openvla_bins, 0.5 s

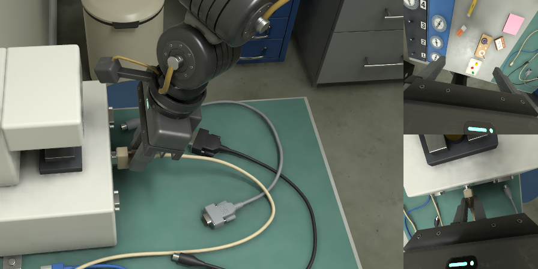R -87 29 810, -40 59 70, -14 -79 59, 15. L 58 307 341, -7 61 79, -25 -78 57, 110. Camera 731, 7 -61 -79

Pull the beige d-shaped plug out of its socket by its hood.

138 128 129 128 128 128 0 128 128 128 128 128 128 255
